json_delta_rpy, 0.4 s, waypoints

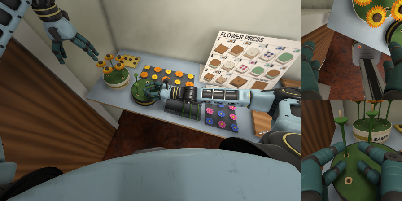R 448 -37 105, 42 88 -22, 89 -45 -6, 18, tips 19 -17 131, 19 17 132, -19 17 131, -19 -17 131. L 530 233 280, 0 0 -100, 0 -100 0, 112, tips 19 66 131, 19 -66 131, -19 -66 131, -19 66 131. Base. Camera 120 -10 550, 50 -7 -86, -14 -99 0

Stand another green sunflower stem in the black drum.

{"right": {"position": {"x": -3.5, "y": -38.8, "z": 5.3}, "rotation": {"roll": -20.0, "pitch": 13.1, "yaw": -19.0}, "grip": 0.17, "thumb": {"thumb_x": 0.0, "thumb_y": 0.2, "thumb_z": -0.1}, "index": {"index_x": 0.0, "index_y": -0.1, "index_z": 0.0}, "middle": {"middle_x": 0.0, "middle_y": -0.1, "middle_z": 0.1}, "ring": {"ring_x": 0.0, "ring_y": 0.2, "ring_z": 0.2}}, "left": {"position": {"x": 0.1, "y": 0.1, "z": 0.0}}}
